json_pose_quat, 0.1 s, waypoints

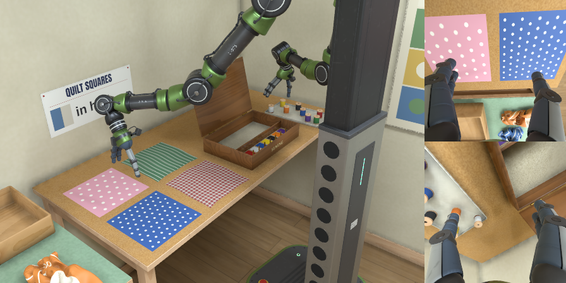R 498 -342 161, 18 22 -96, 22 94 26, 126, tips 0 -75 146, 12 74 147, -12 74 147. L 442 594 168, 0 0 -100, -100 0 0, 126, tips 0 75 145, 12 -74 147, -12 -74 147. Base. Camera -760 1213 965, 66 -58 -48, -67 -74 -4
{"right": {"position": [0.498, -0.342, 0.161], "rotation": [0.076, 0.121, 0.982, 0.120], "gripper": 0.126, "thumb": [0.000, -0.075, 0.146], "index": [0.012, 0.074, 0.147], "middle": [-0.012, 0.074, 0.147]}, "left": {"position": [0.442, 0.594, 0.168], "rotation": [0.001, 0.707, -0.707, 0.000], "gripper": 0.126, "thumb": [0.000, 0.075, 0.145], "index": [0.012, -0.074, 0.147], "middle": [-0.012, -0.074, 0.147]}, "base": [0.000, 0.000, 0.000]}

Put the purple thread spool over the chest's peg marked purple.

{"right": {"position": [0.443, -0.349, 0.167], "rotation": [0.048, -0.057, 0.995, 0.070]}}
